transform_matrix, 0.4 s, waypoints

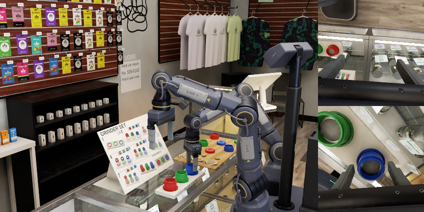R 408 50 56, 0 0 -100, 78 -62 0, 71. L 308 472 323, 0 0 -100, 0 100 0, 110. Base. Camera -368 1510 748, 54 -81 -23, -83 -55 0
right matrix: 0.624 0.781 -0.002 0.408 0.781 -0.624 0.003 0.050 0.001 -0.004 -1.000 0.056; gripper: 0.071
left matrix: -1.000 0.000 -0.002 0.308 0.000 1.000 0.000 0.472 0.002 0.000 -1.000 0.323; gripper: 0.110
base: 0.000 0.000 0.000

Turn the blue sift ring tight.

right matrix: 0.624 0.781 0.002 0.407 0.781 -0.624 -0.005 0.051 -0.002 0.005 -1.000 0.056; gripper: 0.045
left matrix: -1.000 0.000 -0.002 0.308 0.000 1.000 0.000 0.473 0.002 0.000 -1.000 0.323
